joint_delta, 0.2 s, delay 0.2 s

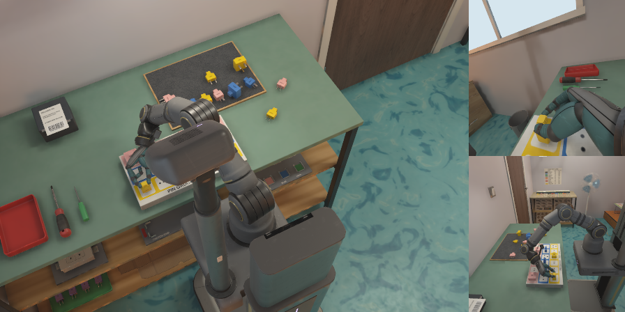R joints -10 51 10 86 45 86 -71, 338 241 71, -84 1 -54, 2 100 -1, 6, tips 12 25 104, 13 53 106, 5 34 54. Torso joints 485. Base. Camera -455 269 1415, 48 -21 -85, -44 -90 -3

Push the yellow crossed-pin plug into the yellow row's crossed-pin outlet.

R510463482476483523545510t501494500i500506500m500502506 B500500500
